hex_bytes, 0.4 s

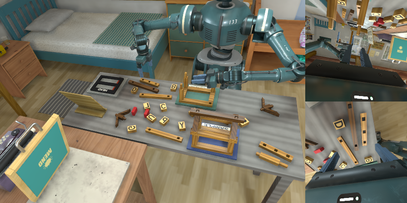R -140 839 1123, 0 100 0, 45 0 89, 110. L 136 803 946, -91 26 33, -34 0 -94, 26. Base. Camera 1001, -8 70 70, 99 12 0

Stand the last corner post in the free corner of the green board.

800800800800800800000800800800800800800C31BE87297FE
